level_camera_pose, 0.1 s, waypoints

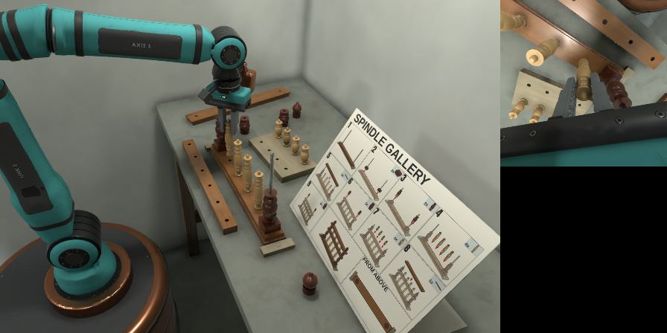R -58 579 913, -1 100 0, -92 0 39, 21. Camera 718, 0 61 79, 100 0 0
R485645478499600500408500539021

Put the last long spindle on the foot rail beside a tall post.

R485645478500600500408500539000
